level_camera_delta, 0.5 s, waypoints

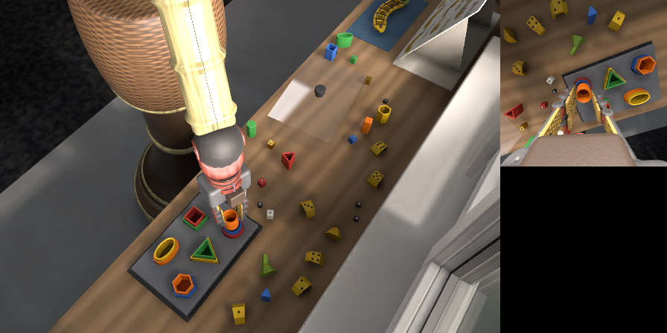R -62 815 373, 0 100 0, -82 0 -57, 32. Base. Camera 1684, -2 85 52, 100 2 0

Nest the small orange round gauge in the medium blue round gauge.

R502501502500500500468 B500500500
